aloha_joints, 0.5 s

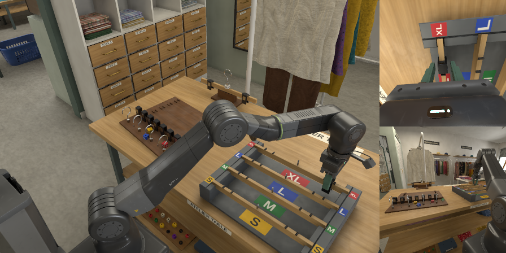R joints 34 63 29 0 88 -120, 623 -452 75, -1 0 -100, -100 7 1, 38. Torso joints 342. Base. Camera -177 -564 834, 59 54 -59, 65 -76 -5
[0.585, 1.096, 0.514, -0.004, 1.533, -2.089, 0.35, 0.342, 0.000, 0.000, 0.000]

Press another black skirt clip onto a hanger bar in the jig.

[0.580, 1.069, 0.493, -0.003, 1.580, -2.085, 0.35, 0.343, 0.000, 0.000, 0.000]
